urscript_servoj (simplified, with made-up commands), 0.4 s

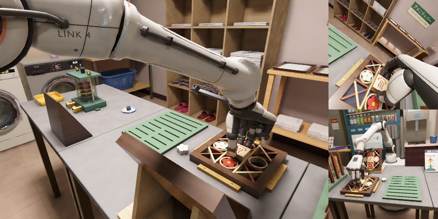R joints 14 27 85 5 37 -33, 769 -122 51, 0 0 -100, 100 -1 0, 52, tips 21 30 177, 34 103 178, 9 103 178, -14 60 80, -31 59 72. Torso joints 303. Base. Camera 237 -324 416, 64 65 -40, 71 -71 -2
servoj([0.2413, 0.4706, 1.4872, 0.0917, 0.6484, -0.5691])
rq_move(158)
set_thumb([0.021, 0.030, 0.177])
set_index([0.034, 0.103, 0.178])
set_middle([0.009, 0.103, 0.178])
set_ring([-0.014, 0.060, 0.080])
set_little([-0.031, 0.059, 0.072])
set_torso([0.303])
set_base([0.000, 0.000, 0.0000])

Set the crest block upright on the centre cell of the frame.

servoj([0.2416, 0.4607, 1.4769, 0.0782, 0.6707, -0.5660])
rq_move(146)
set_thumb([0.021, 0.027, 0.177])
set_index([0.034, 0.106, 0.178])
set_middle([0.009, 0.106, 0.178])
set_ring([-0.014, 0.060, 0.079])
set_little([-0.030, 0.059, 0.072])
